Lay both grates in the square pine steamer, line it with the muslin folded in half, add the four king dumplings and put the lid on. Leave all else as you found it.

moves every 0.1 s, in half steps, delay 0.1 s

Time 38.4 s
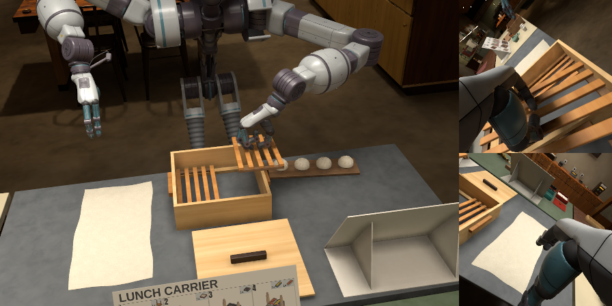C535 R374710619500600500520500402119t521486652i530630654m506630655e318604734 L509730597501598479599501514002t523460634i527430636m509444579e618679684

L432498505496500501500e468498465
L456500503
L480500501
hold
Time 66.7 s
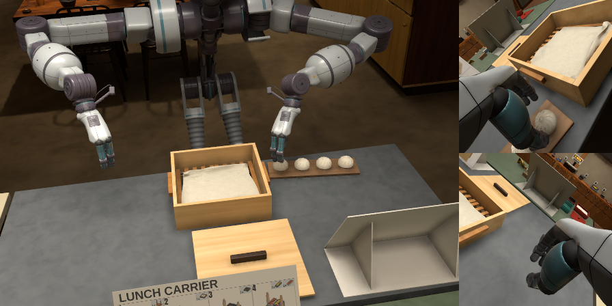C535 R387726584501600500539500408024t521535653i530580655m506580654e307659698 L536755630499600500533500594070t521487653i530398655m506397655e638681722

hold
R500500500
L500502500
L499516494
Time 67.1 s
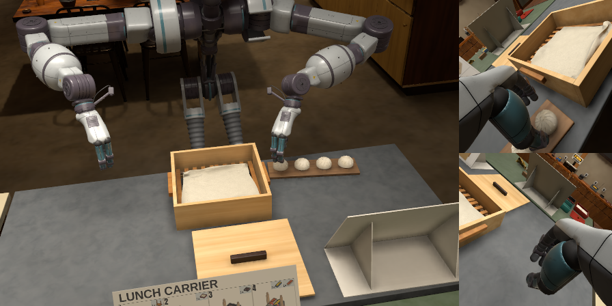C535 R386727584500600500539500408024t521535653i530580655m506580654e307659699 L536755630500600500533500594070t521487653i530398655m506397655e638681722

L498532490498500498500e494508487
L499544492
L499550496
L498548500
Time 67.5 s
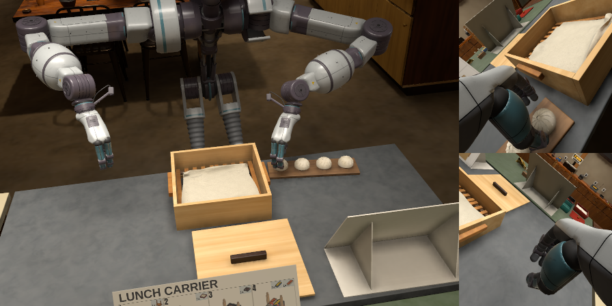C535 R386727584500600500539500408024t521535653i530580655m506580654e307659699 L536762629500600500533500594070t521487653i530397655m506397655e637683720

L500536500
L500518500
L500506500
hold
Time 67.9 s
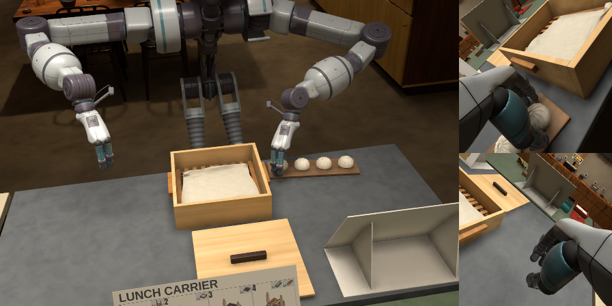C535 R386726584500600500539500408024t521535653i530580655m506580654e307659699 L536769629500600500533500594070t521487653i530397655m506397655e636687719

hold
Lt500496500i500503500m500504500
Lt500495500i500505500m500505500
Lt500495500m500505500
Lt500496500i500505500m500505500
Lt500496500i500505500m500505500
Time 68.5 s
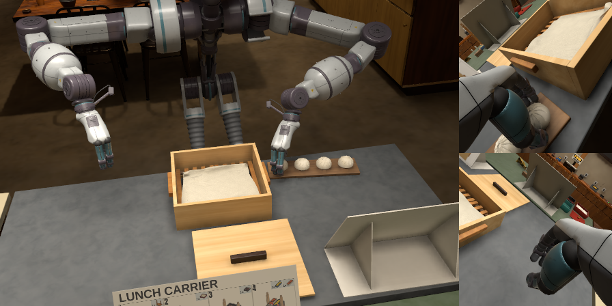C535 R386727584500600500539500408024t521535653i530580655m506580654e307659699 L536769629500600499533500594062t521483653i530402655m506401655e636687719

Lt500496500i500505500m500505500
Lt500496500i500506500m500505500
Lt500496500i500506500m500505500
Lt500501500i500501500m500505500
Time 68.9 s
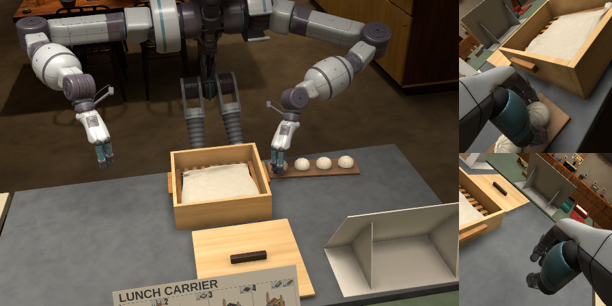C535 R386727584500600500539500408024t521535653i530580655m506580654e307659699 L536769629500600499533500594053t521480653i530407655m506407655e636687719

Li500499500m500505500
Lt500498500i500503500m500501500
Lt501493499i500506499
Lt501492499m500500499
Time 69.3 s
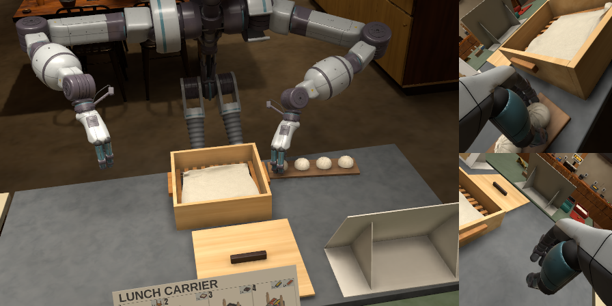C535 R386727584500600500539500408024t521535653i530580655m506580654e307659699 L536769629500600499533500594051t521481654i530409655m506411655e636687719

Lm500501499
Lm500502499
Lt500494500
hold
L500490500
L500470500
